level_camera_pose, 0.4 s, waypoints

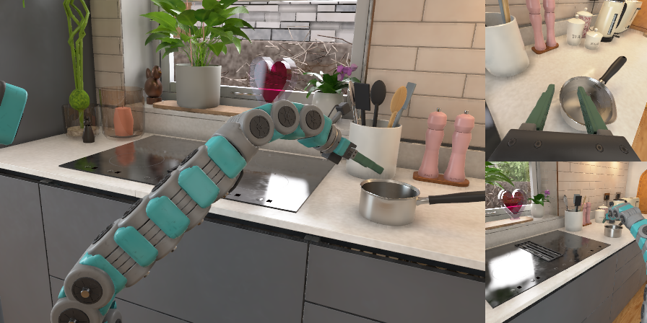R 329 289 979, 82 50 29, 33 0 -94, 46. Camera 1291, 1 28 96, 100 -3 0
R582572495582550529533500406046

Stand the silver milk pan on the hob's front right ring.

R589587497582550529533500406046
